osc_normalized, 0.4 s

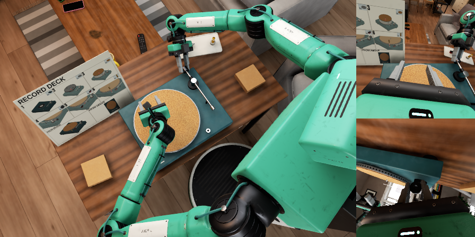R 588 -155 110, -67 46 -59, -24 -88 -42, 29. L 568 94 200, 76 -36 -55, -43 -90 0, 60. Base. Camera 216 309 1247, 19 -22 -96, -74 -67 0

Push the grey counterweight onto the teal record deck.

[-0.058, 0.014, 0.000, 0.000, 0.000, 0.000, 0.65, 0.000, 0.000, 0.000, 0.000, 0.000, 0.000, -0.09, 0.000, 0.000, 0.000]
